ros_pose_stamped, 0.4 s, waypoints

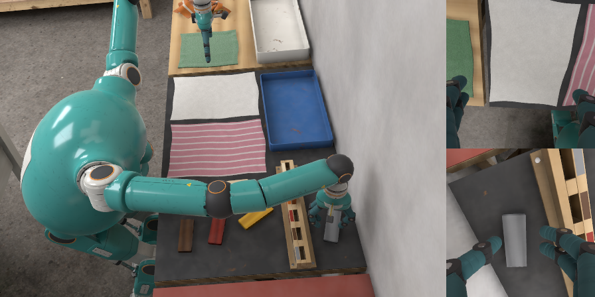R 694 -294 71, -1 -1 -100, -96 29 0, 47, tips 0 -32 145, 12 31 146, -12 31 146. L 381 394 216, 0 0 -100, 0 -100 0, 126, tips 0 75 145, 12 -74 147, -12 -74 147. Base. Camera 447 -1011 1201, -3 67 -74, 100 -5 -8
right_pose: {position: {x: 0.6935, y: -0.2944, z: 0.0705}, orientation: {x: 0.596, y: -0.803, z: 0.002, w: 0.006}}
right_gripper: {position: 0.0466}
right_thumb: {thumb_x: 0.0000, thumb_y: -0.0324, thumb_z: 0.1452}
right_index: {index_x: 0.0115, index_y: 0.0314, index_z: 0.1465}
right_middle: {middle_x: -0.0115, middle_y: 0.0312, middle_z: 0.1464}
left_pose: {position: {x: 0.3806, y: 0.3935, z: 0.2164}, orientation: {x: -1.000, y: 0.000, z: 0.000, w: 0.000}}
left_gripper: {position: 0.1261}
left_thumb: {thumb_x: 0.0000, thumb_y: 0.0751, thumb_z: 0.1455}
left_index: {index_x: 0.0115, index_y: -0.0741, index_z: 0.1465}
left_middle: {middle_x: -0.0115, middle_y: -0.0741, middle_z: 0.1465}
base: {forward: 0.0000, left: 0.0000, turn_left: 0.000}

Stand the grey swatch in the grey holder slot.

right_pose: {position: {x: 0.7037, y: -0.3014, z: 0.0173}, orientation: {x: 0.589, y: -0.808, z: -0.001, w: 0.005}}
right_gripper: {position: 0.0465}
right_thumb: {thumb_x: 0.0000, thumb_y: -0.0318, thumb_z: 0.1451}
right_index: {index_x: 0.0115, index_y: 0.0316, index_z: 0.1465}
right_middle: {middle_x: -0.0115, middle_y: 0.0304, middle_z: 0.1465}
left_pose: {position: {x: 0.3804, y: 0.3932, z: 0.2166}, orientation: {x: -1.000, y: 0.000, z: 0.000, w: 0.000}}
